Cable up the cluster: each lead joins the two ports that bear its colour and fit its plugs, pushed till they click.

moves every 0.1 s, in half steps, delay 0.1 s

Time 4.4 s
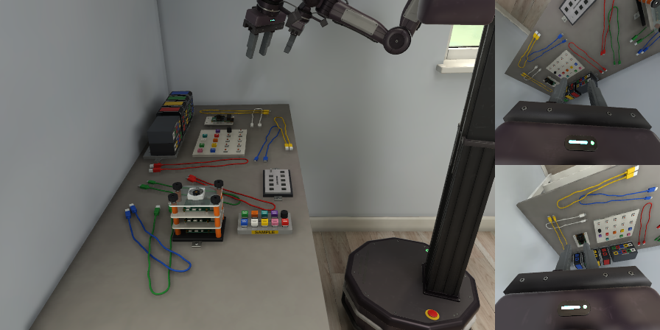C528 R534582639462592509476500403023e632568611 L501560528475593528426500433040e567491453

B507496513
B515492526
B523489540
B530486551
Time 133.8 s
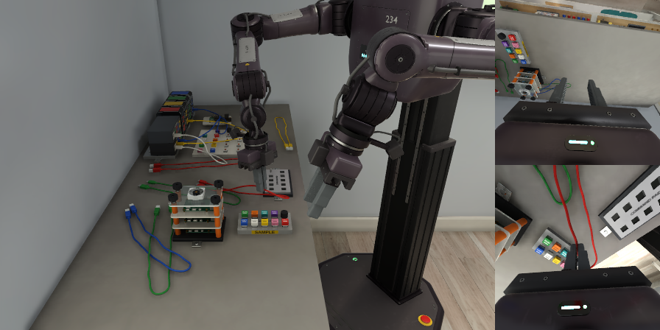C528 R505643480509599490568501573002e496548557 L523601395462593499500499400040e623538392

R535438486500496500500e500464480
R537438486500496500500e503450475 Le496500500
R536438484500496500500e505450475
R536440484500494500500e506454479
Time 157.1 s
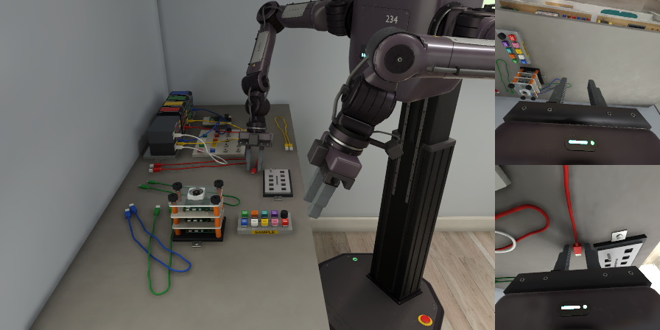C528 R498660537492591460598500479023e519547621 L523601395462593499500499400040e623538392

hold
hold
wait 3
R502484502500500500500
R501462506500502500500
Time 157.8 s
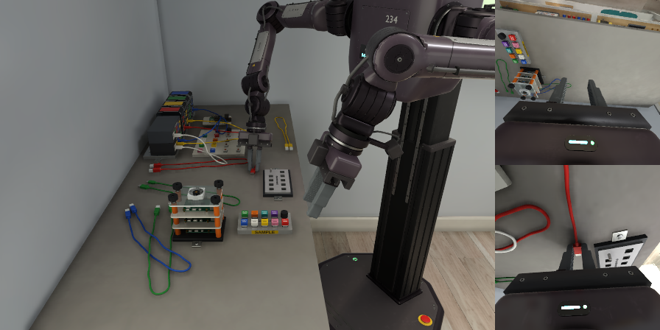C528 R498660537492591460598500479014e519547621 L523601395462593499500499400040e623538392

R486438520500510500500
R472424537500520500500
R463422552500528500500
R456426559500532500500
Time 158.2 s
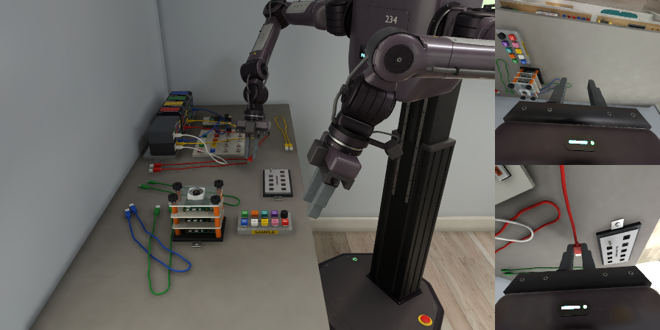C528 R494645543487591462595500469014e531543631 L523601395462593499500499400040e623538392

R451430564500536500500
R447436566500540500500
R443448571500544500500e542504518
R438462575500548502500e529508511
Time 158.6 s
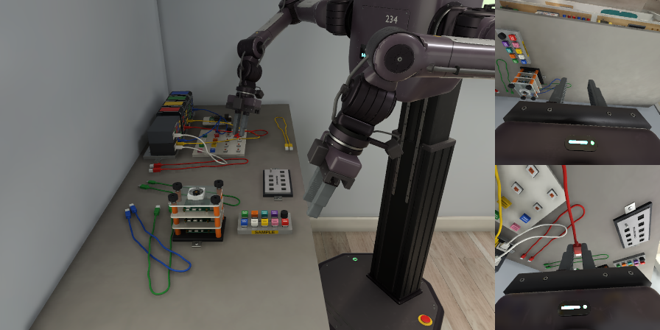C528 R484632556478591466584500446014e541542636 L523601395462593499500499400040e623538392

R432476578500552500500
R430488580500554500500
R430500578502556500500
R430512576502556500500
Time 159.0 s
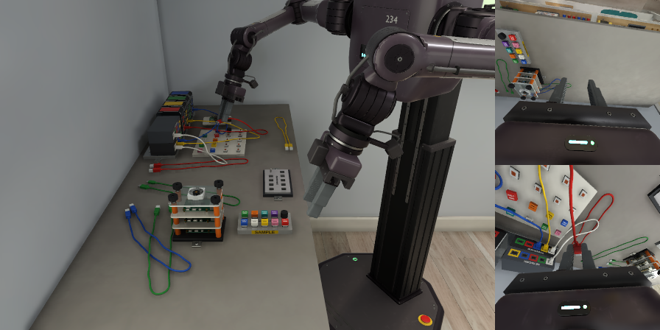C528 R467626575466591478553499415014e544542637 L523601395462593499500499400040e623538392

R425522570500554502500
R424532563500550502500
R425546548502544500500
R427560534500536500500
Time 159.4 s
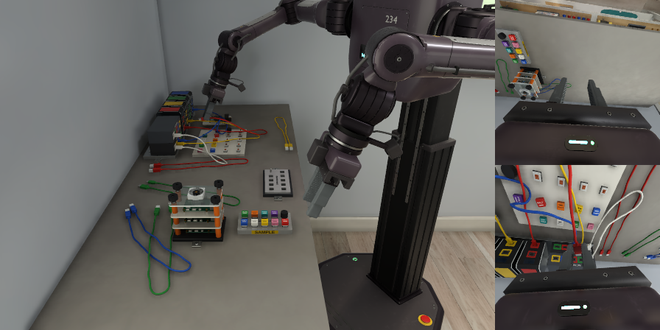C528 R452631589460591492519500402014e538542634 L523601395462593499500499400040e623538392

R437572517500526502500
R454574503500516502500
R473558495500508502500e447508457
R489540493e464504468
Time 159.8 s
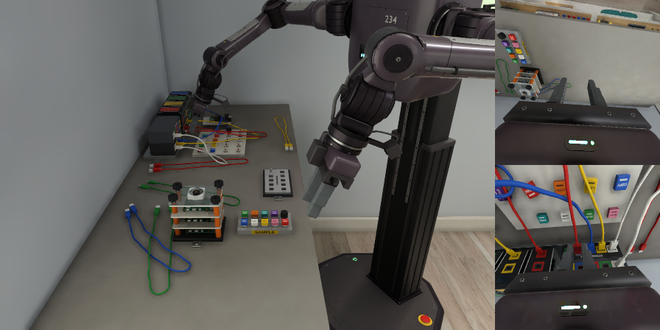C528 R438647593460592501497500400014e523544625 L523601395462593499500499400040e623538392

R497518494e482506482
hold
hold
hold
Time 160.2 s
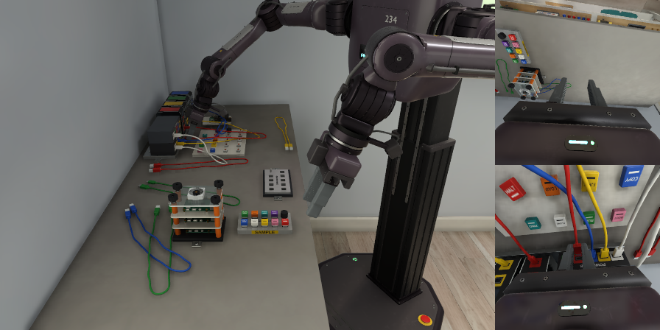C528 R436652593459591501496500400014e519545621 L523601396462593499500499400040e623538392

hold
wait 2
R502496498
hold
hold
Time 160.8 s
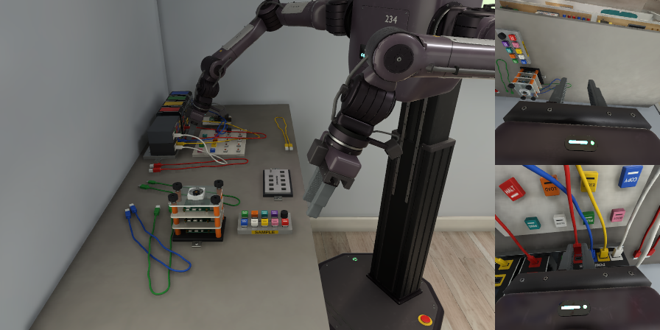C528 R436652592459591501497500400014e519545621 L523601395462593499500499400040e623538392

hold
R500498500
R496496502502500500500
R494494503
R492496501
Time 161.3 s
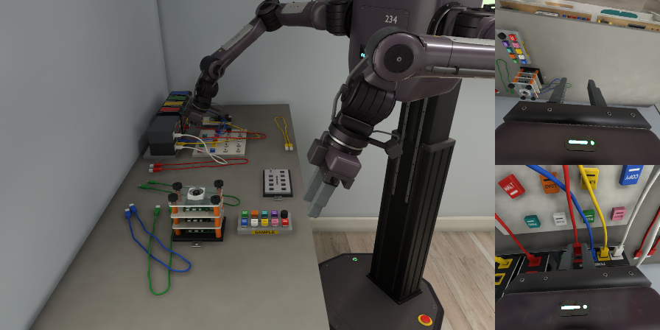C528 R435652592459591502497501400014e518545621 L523601395462593499500499400040e623538392

R492498501
R492498501
R492498501
R492498501
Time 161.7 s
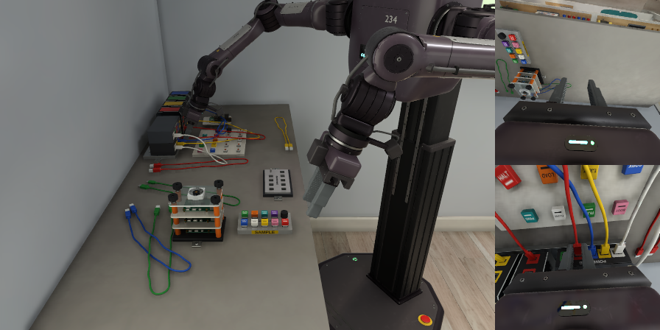C528 R433652593459591502497501400014e517545619 L523601395462593499500499400040e623538392

R492498501
R488498499
R486498500
R484498500
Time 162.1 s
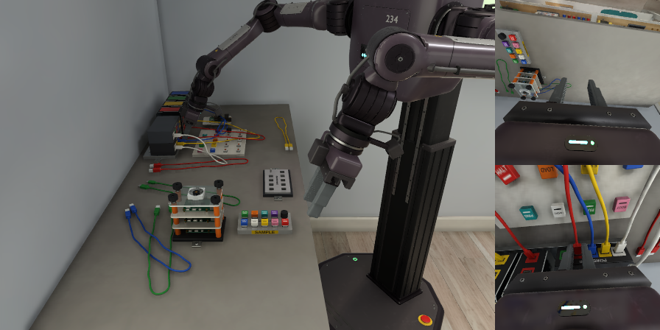C528 R432652593460592502497501400014e515545618 L523601395462593499500499400040e623538392

R482498500
R480498500
R478498500
R474498501
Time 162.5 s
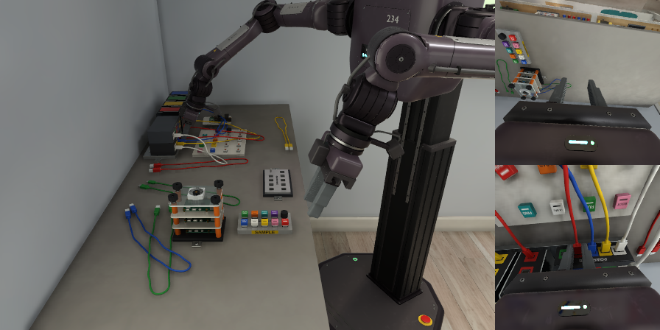C528 R431652593461592502497501400014e514545616 L524601395462592499500499400040e623538392

R470498501
R466498502
R496502500500500502500
R496500500498500504500
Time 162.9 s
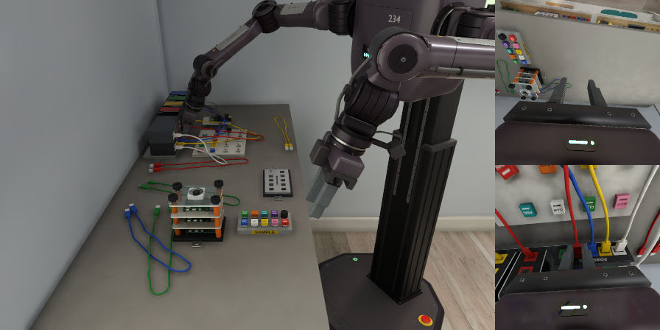C528 R431652593463593502497501400014e513546615 L524601395462592500500499400040e623538392

R496500500498500504500
hold
hold
hold
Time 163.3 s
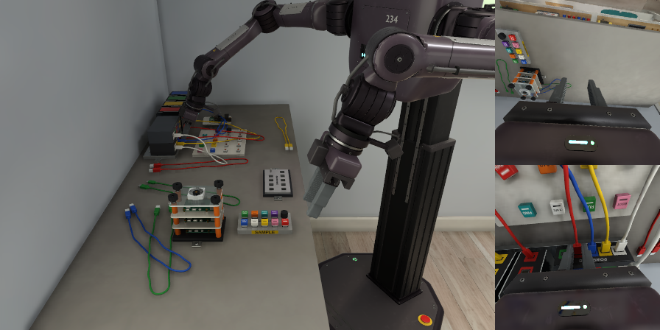C528 R431652593462592502497501400014e514545617 L523601395462593499500499400040e623538392

R498498498498500504500
R502498498
R504498498
R504498498500500502500
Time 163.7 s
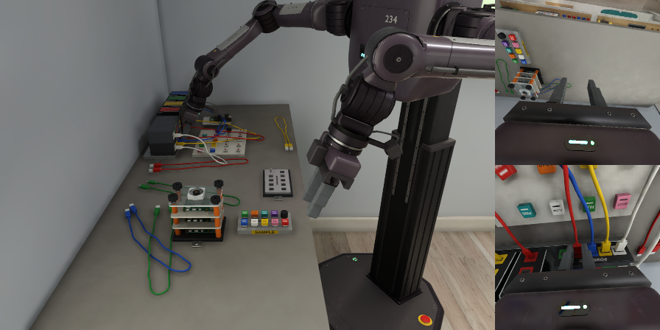C528 R431652593460592502497501400014e515545618 L523601395462593499500499400040e623538392

hold
hold
R504498498500500500510
R504498498500500500505
hold
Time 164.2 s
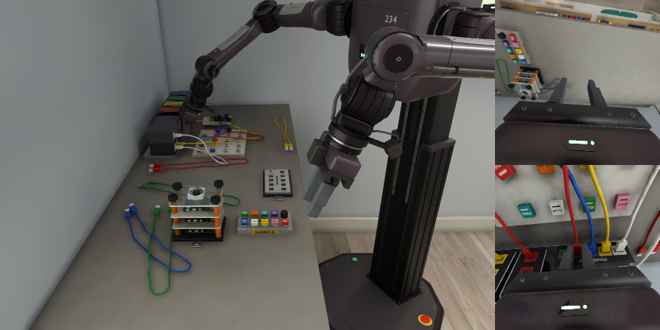C528 R431652593460592502496501400014e515545618 L523601396462593499500499400040e623538392

hold
hold
hold
R504494500
R510480499
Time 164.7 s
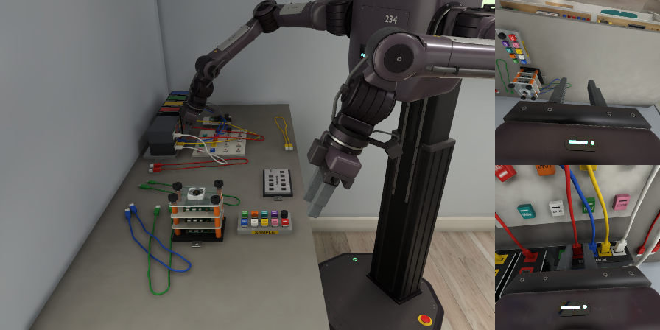C528 R431652592460592502496501400019e516545618 L523601395462593499500499400040e623538392

R516458496500500500510
R517430490
R514414482
R498410462502500500500
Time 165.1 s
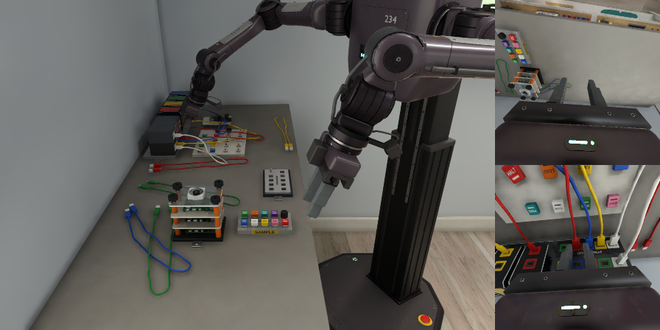C528 R433643591460592502496501400019e519543622 L523601396462593499500499400040e623538392

R482420442504500500500
R467446419506502499500e443484442
R460472406508502499500e429484417
R459492398508500501500
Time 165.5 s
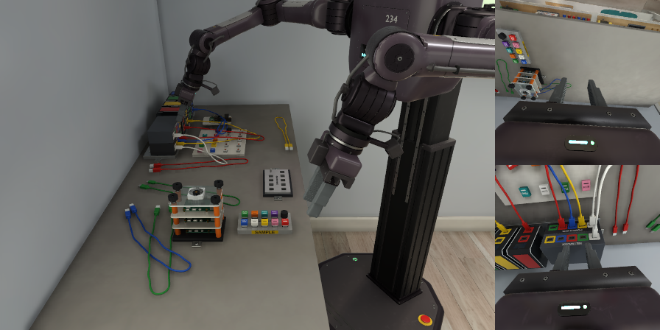C528 R428626576460592505496504400029e511539613 L523601396462593499500499400040e623538392

R461508402506502501500
R466534411504502502500
R472558425504500500500
R480574448504500500500
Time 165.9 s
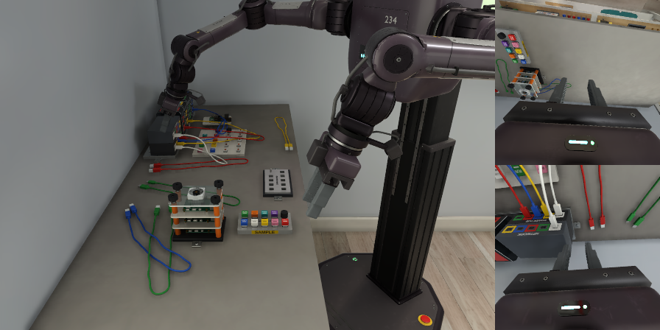C528 R420630557460591510495508400029e502540597 L523601395462593499500499400040e623538392

R490580467
R497566486
R502542500e497522474
R502520504e498508482
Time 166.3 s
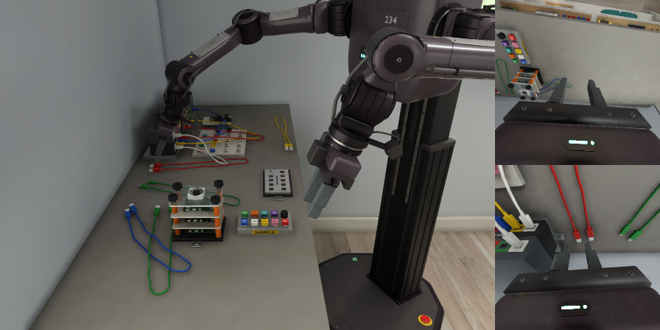C528 R417646549460591512495510401029e498549583 L523601395462593499500499400040e623538392

R502504502
hold
hold
hold
